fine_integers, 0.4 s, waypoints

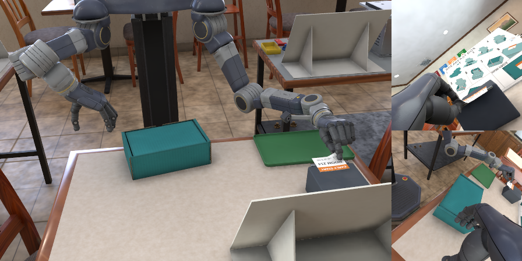R 545 -176 907, -8 -13 -99, -21 97 -11, 68, tips 15 5 125, 21 88 125, 4 89 125, -12 89 122, -28 91 109. L 697 466 835, 82 0 -57, -57 0 -82, 0, tips 16 -48 121, 16 -56 125, 7 -45 64, -10 -42 57, -22 -42 52. Base. Camera 1527 29 1428, -86 7 -50, 10 99 -4
54474,-17593,90665,3207,-30313,1788,6841,1529,495,12489,2103,8819,12518,424,8854,12515,-1222,8881,12153,-2754,9061,10871,69666,46562,83547,-16447,16435,-8557,0,1580,-4799,12144,1650,-5623,12480,661,-4469,6435,-1001,-4231,5720,-2166,-4167,5159,0,0,0

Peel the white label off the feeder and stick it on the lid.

54440,-17566,90691,3209,-30314,1790,6801,1519,467,12462,2106,8814,12521,427,8858,12511,-1219,8873,12155,-2755,8993,10862,70024,46521,84230,-18447,18462,-6251,7,2085,-7550,10492,2323,-2433,10627,660,-4459,6288,-1005,-4284,5664,-2113,-4129,5174,10,12,0
